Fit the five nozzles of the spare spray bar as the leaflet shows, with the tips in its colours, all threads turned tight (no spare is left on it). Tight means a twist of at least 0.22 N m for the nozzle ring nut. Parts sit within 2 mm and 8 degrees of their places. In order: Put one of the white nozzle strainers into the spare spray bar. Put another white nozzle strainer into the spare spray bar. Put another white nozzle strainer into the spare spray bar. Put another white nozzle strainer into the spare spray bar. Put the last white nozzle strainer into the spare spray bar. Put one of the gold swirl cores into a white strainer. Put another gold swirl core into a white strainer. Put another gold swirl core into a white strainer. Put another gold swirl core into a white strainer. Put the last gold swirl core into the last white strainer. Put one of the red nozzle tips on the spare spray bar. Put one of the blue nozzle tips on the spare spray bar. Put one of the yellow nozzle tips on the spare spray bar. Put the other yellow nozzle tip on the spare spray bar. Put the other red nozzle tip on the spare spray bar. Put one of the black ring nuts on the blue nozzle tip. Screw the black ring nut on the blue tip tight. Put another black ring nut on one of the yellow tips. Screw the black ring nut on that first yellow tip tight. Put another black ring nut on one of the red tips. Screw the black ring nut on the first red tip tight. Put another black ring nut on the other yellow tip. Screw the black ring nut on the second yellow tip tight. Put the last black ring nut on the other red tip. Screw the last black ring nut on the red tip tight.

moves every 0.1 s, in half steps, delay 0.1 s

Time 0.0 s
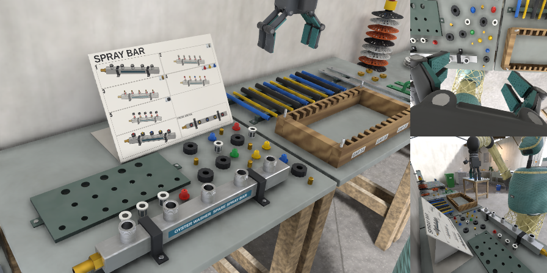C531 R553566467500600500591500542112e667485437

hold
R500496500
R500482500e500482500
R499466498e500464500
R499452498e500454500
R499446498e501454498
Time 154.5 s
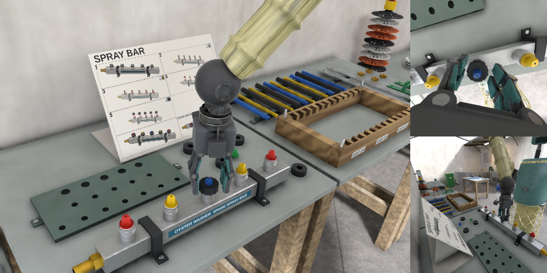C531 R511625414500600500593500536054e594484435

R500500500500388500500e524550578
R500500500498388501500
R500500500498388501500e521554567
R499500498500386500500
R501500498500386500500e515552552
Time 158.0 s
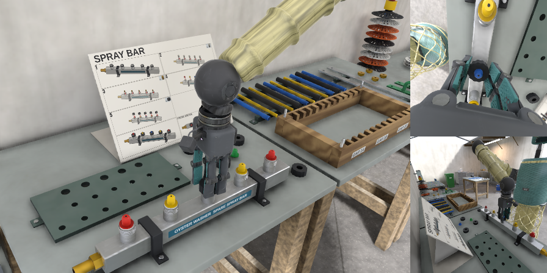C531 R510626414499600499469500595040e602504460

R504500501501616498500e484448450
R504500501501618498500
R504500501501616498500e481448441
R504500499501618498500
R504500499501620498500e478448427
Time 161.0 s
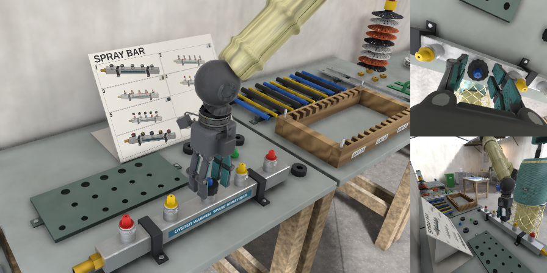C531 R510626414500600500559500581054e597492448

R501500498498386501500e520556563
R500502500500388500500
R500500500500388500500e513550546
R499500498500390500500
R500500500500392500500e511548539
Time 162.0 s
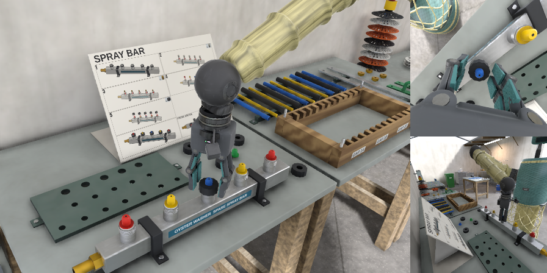C531 R511626414500600500401500513054e604517470

R499500498500396500500e506536521
R500498500500396500500
R500500500498410501474e504528515
R499500498498448501500
hold
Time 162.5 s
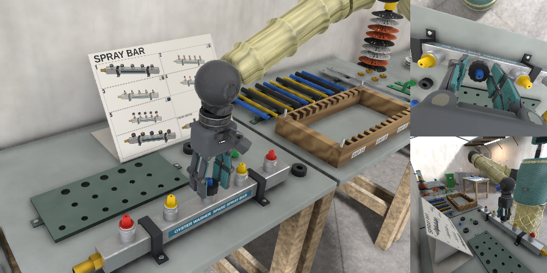C531 R510626414500600499423500437040e605525474

hold
R502500499500514500500
R502500499502552499500e498486492
R502500499502588499500
R502500499502604499500e495468483
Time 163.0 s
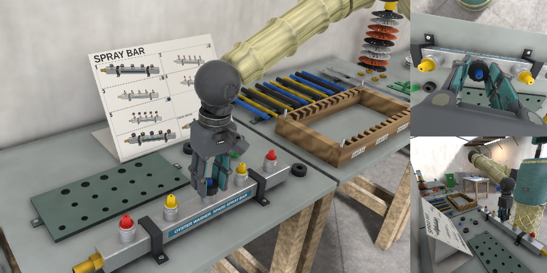C531 R510626414500600500406500467040e605522472

R502500499502606499500
R502500501500606500500e494464477
R502500501499608498500
R502500501501612498500e492460473
R504500501501612498500
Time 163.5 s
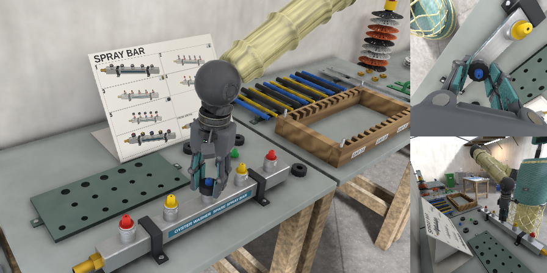C531 R510626414499600499420500560040e603512467

R504500501501612498500e488456466
R504500501501612498500
R504500501501612498500e486452458
R504500501501614498500
R504500501501614498500e483450449
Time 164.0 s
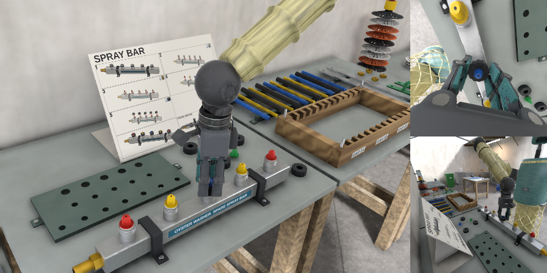C531 R510626414499600500511500599039e600500456

R504500499501618498500
R504500499501622498500e480446435
R504500499499622498500
R504500499499622498500
R504500499501622498500e472450416
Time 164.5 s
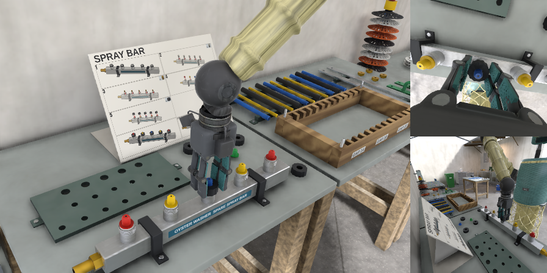C531 R510626414499600499597501524039e595486439

R502500499501620498500
R502500499501610498500
R502500501501596498500e476470428
R502500501501562498500
hold
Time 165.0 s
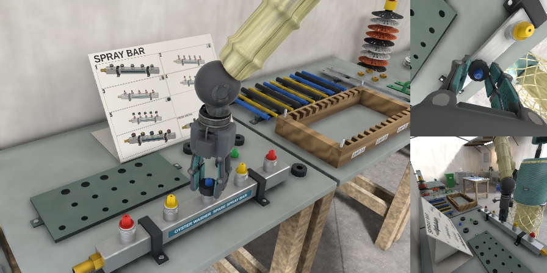C531 R510626414500600500587500451041e589478421

hold
hold
R502498501500502500514
hold
hold
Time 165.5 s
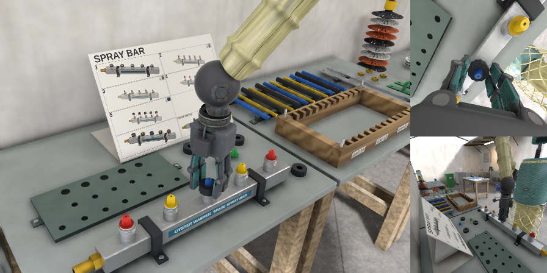C531 R510626414500600500586500449055e589477421

R500500500
hold
R500484500
R501466502
R503460510500490500500
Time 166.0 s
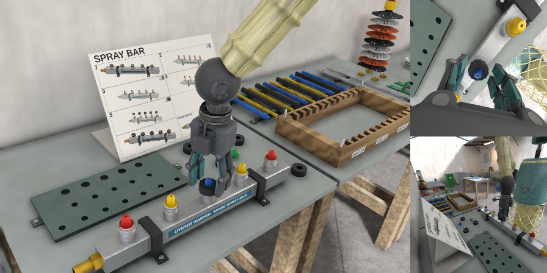C531 R511621414500600500586500450054e591476420

R505464524500476500504
R510474551500448500500e547514570
R515486577500418500500e559536606
R519498588500400500500e563552621
R520506586500396500500e562562616
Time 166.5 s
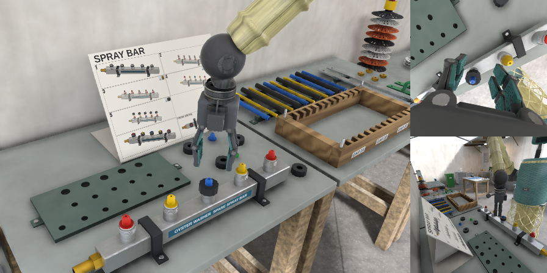C531 R514617430500600500600500505058e605481441

R518510578500396500500e556566603
R514514573500396500500e551568592
R514518571500398500500e546568581
R515524568500400500500e543568571
R515528567500402500500e539568564
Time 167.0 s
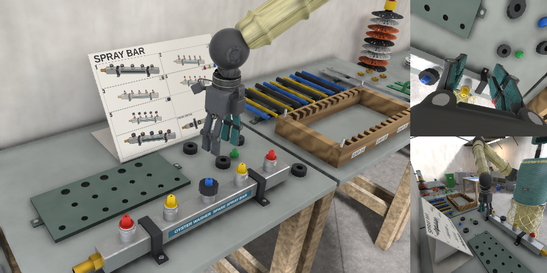C531 R518621450500600499553500585058e619500466

R514534565500404500500e535566557
R513542563501406502500e531566550
R511554555501412502500e523566544
R510556543500426500500e512558534
R505546526502456499500e502538520
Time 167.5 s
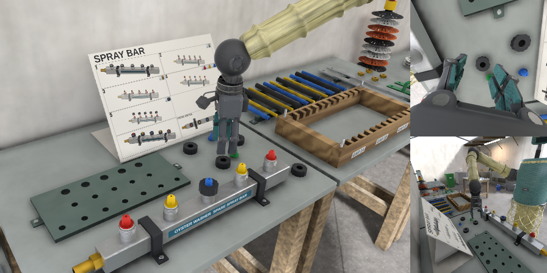C531 R522633466500600499473501596058e626518479

R500530508502482501500
R499512498
hold
R499500498500500500500
R500500500
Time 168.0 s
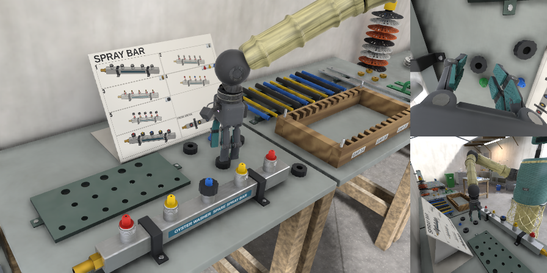C531 R522637467500600500465500594058e626520480

hold
hold
hold
R499498498
hold
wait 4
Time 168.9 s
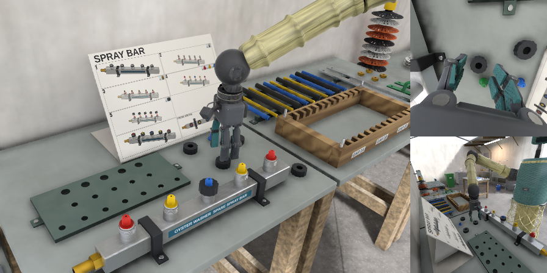C531 R522637467500600500465500594058e626520480

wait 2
R502516499
R502532499
R500538500
R500534500
R500524500
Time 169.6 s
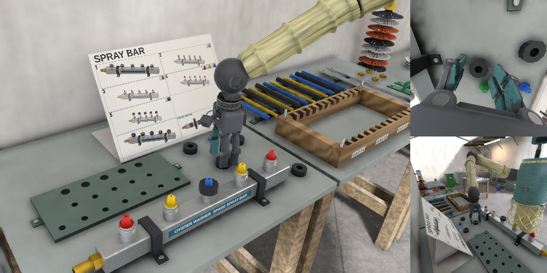C531 R522645467500600500465500594058e623523480

R500514500500500500470
hold
hold
hold
R499498498500498500500
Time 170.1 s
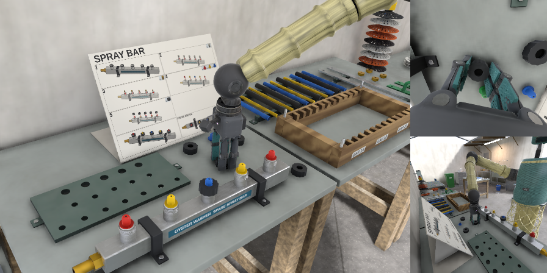C531 R522646467500600500465500594039e622524480

R501480498500492500500e511500503
R502460493500478500500
R510444483500444500500
R514436469500410500500e539490506
R518442462500394500500e540498510
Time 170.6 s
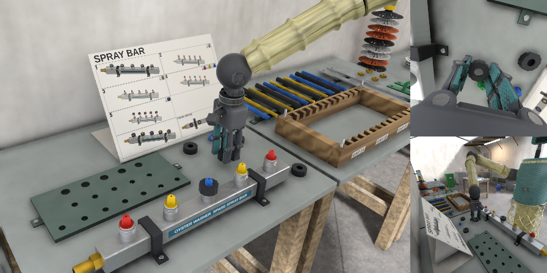C531 R524635463500600500431500572039e629522481

R520452461498392501500e536500509
R520458459498392501500e529504508
R521462457500392500500e527508509
R522466454499390498500e523506508
R524468452499390498500e521506507
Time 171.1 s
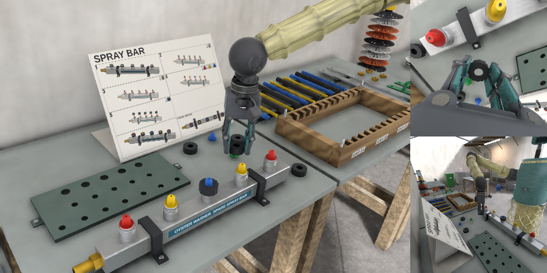C531 R530624452500600500402500479039e637522484

R523470450500390500500e521506507
R527470447498390501500e520506505
R528472444498394499500e516504504
R529476442499404498500e511504503
R523484450500434500500
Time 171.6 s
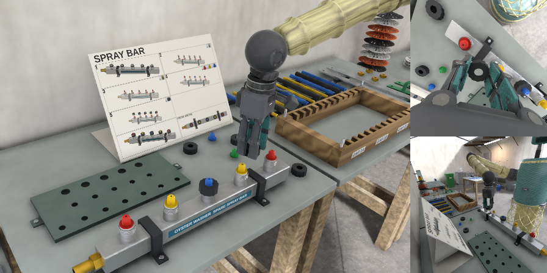C531 R537616438500600500465500406039e642523485

R517492464498468501500
R510496483498488499500
R503500495
hold
hold
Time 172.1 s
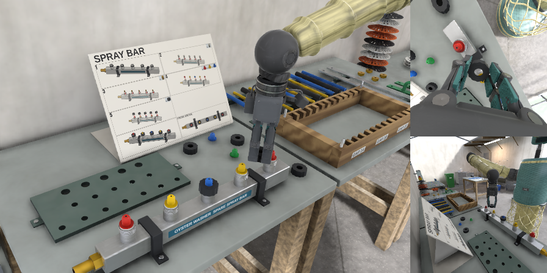C531 R539615433500600500480500402039e642523485

hold
hold
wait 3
R481500493
R463500487
R456504485
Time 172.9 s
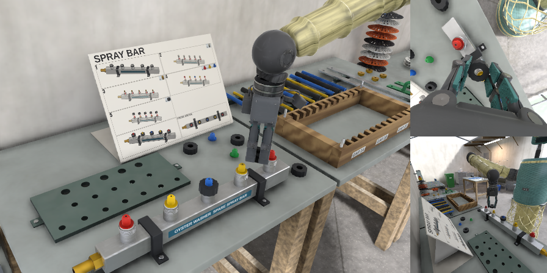C531 R536616432500600499479500402039e638522484

R463506486e460502492
R476506490e472508497
R486508496501500502500
R493512498
R497516497
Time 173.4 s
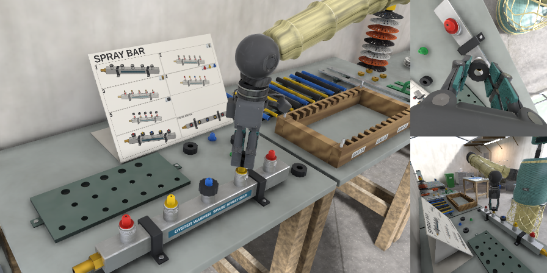C531 R530618430500600500479500402039e631523483

R499518498
R500522500500502500500
R500522500500520500500
R500520500500536500500e494502500
R500516500500540500500e496500499
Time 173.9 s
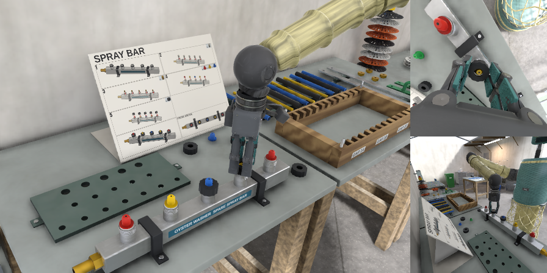C531 R529623430500600500466500406039e629524483

R502512499500540500500e495498497
R500504500500540500500e496494495
R498504501500548500500
R500504500500570500500e493486491
R500504500500592500500
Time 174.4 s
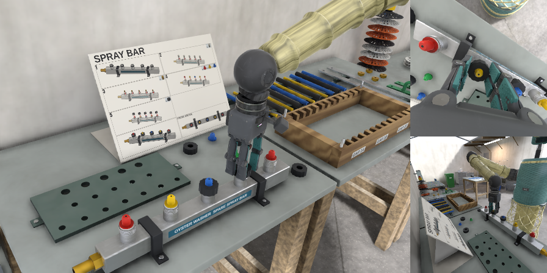C531 R530625429500600500427500432039e628522481

R500504500500602500500e492474486
R500504500502604499500e492476486
R500504500502606499500
R500504500500604500500e491470482
R500504500500604500500
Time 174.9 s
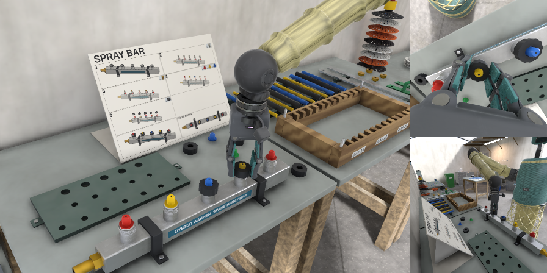C531 R530625430499600500402499522039e627514477

R500504500501604498500e485466477
R500504500499606498500
R500504500500606500500e487464475
R499504498499606498500
R499504498499608498500e482460466
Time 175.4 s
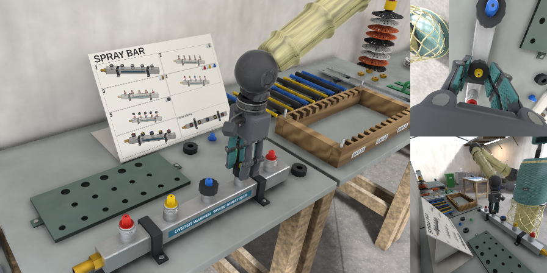C531 R530625429499600500474500596039e623504470

R499504498499610498500e481460464
R499504498499610498500
R499502498499612498500e474452453
R499500498499616498500e475452449
R499500498499616498500e471448442
